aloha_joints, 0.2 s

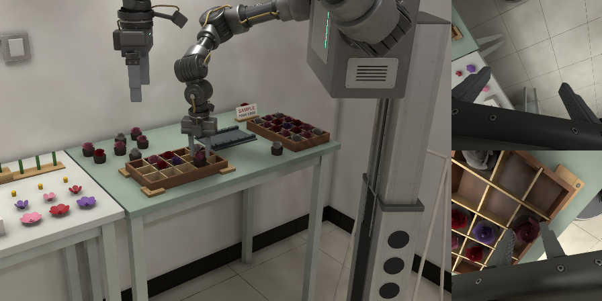R joints 73 28 -107 97 -67 -18 78, 456 -208 77, 0 -1 -100, -99 17 0, 41. L joints 129 30 -129 93 -72 32 146, 555 305 453, 0 0 -100, 0 100 0, 110. Torso joints 935. Base. Camera 400 1273 738, -2 -91 -40, -100 2 1
[2.259, 0.527, -2.245, 1.624, -1.257, 0.565, 2.556, 1.00, 1.266, 0.492, -1.874, 1.699, -1.163, -0.321, 1.354, 0.37, 0.935, 0.000, 0.000, 0.000]

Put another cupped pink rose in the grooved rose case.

[2.259, 0.528, -2.245, 1.624, -1.257, 0.565, 2.556, 1.00, 1.226, 0.482, -1.883, 1.647, -1.121, -0.341, 1.308, 0.35, 0.935, 0.000, 0.000, 0.000]
